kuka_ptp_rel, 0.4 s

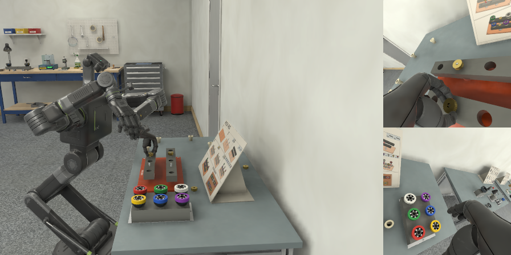R joints 132 71 -94 101 -104 97 -128, 474 -431 321, 0 0 -100, 88 -47 -1, 96, tips 15 -12 123, 21 106 124, 4 106 125, -13 107 122, -28 104 102. L joints 105 -6 -100 95 87 -113 162, 396 -41 94, 1 0 -100, -44 -90 0, 23, tips 16 -29 124, 24 -66 126, 6 -66 125, -10 -40 62, -21 -39 56. Torso joints 225. Base. Camera 1093 -1653 706, -27 93 -26, 96 28 -1

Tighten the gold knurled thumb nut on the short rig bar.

R: PTP_REL {A1 -0.10, A2 0.01, A3 -0.06, A4 -0.08, A5 -0.03, A6 -0.13, A7 -0.05}
L: PTP_REL {A1 1.47, A2 11.02, A3 -0.90, A4 19.23, A5 -20.77, A6 15.77, A7 -35.07}
L: GRIP(7.4)
L: SET_ring({ring_x 0.1, ring_y 0.1, ring_z -2.5})
L: SET_little({little_x -0.8, little_y 0.0, little_z -1.0})
